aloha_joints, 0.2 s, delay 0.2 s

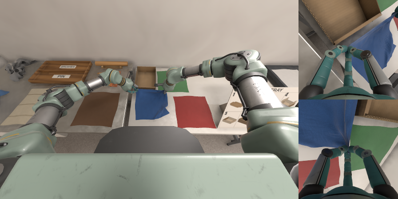R joints 86 22 -123 85 82 -55 117, 589 -133 869, 31 3 -95, 87 -42 27, 1, tips 0 -9 146, 6 5 147, -8 2 147. L joints 58 33 -77 80 -118 58 -67, 588 104 873, 23 -48 -84, -8 -87 48, 0, tips 0 6 148, 8 -5 149, -6 -3 149. Torso joints 472. Base. Head 0 57. Camera 98 1 1494, 54 0 -84, 0 -100 0
[1.016, 0.580, -1.340, 1.388, -2.057, 1.019, -1.165, 0.00, 0.000, 0.006, 0.148, 0.008, -0.005, 0.149, -0.006, -0.003, 0.149, 1.504, 0.388, -2.155, 1.489, 1.436, -0.968, 2.051, 0.00, 0.000, -0.009, 0.146, 0.006, 0.005, 0.147, -0.008, 0.002, 0.147, 0.472, 0.000, 0.000, 0.000, -0.001, 0.994]

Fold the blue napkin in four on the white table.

[1.012, 0.580, -1.337, 1.383, -2.062, 1.010, -1.160, 0.11, 0.000, -0.011, 0.139, -0.014, 0.009, 0.134, 0.016, 0.009, 0.134, 1.500, 0.365, -2.156, 1.469, 1.440, -1.004, 2.081, 0.03, 0.000, 0.005, 0.139, -0.012, -0.007, 0.135, 0.011, -0.007, 0.135, 0.472, 0.000, 0.000, 0.000, -0.002, 0.994]
